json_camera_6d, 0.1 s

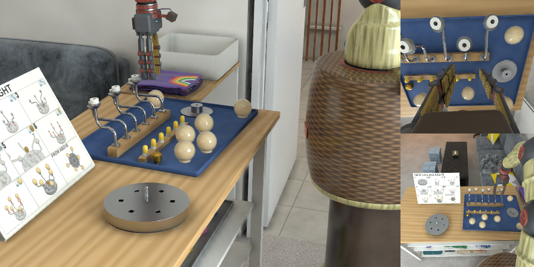R -144 -192 2033, 7 94 34, 36 -34 87, 53. Base. Camera 1602, 0 -93 -36
{"arm": {"position": [-0.144, -0.192, 2.033], "rotation": [-0.931, -0.063, 0.359, 0.358, -0.338, 0.871], "gripper": 0.053}, "base": [0.000, 0.000, 0.000]}

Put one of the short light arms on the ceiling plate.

{"arm": {"position": [-0.144, -0.181, 2.037], "rotation": [-0.930, -0.075, 0.360, 0.364, -0.335, 0.869], "gripper": 0.026}, "base": [0.000, 0.000, 0.000]}
